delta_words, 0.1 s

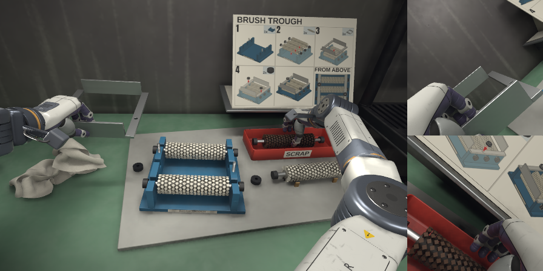R 306 441 666, -2 98 21, -11 -21 97, 50, tips 15 14 125, 21 79 126, 4 79 126, -13 80 122, -27 82 109. L -270 326 492, 12 85 52, -20 53 -82, 1, tips 16 -37 124, 22 -55 125, 4 -51 124, -13 -51 122, -27 -50 108. Base. Camera 507, 2 56 83, 100 -4 0

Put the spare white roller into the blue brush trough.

R right 4 up 18 near 14 tipnear 1 open 1t500498500i500502500m500502500r500503500l500502500 L up 2 tipaway 1 close 1t502460478i497520491m501510494r500500500l503504498 B500500500
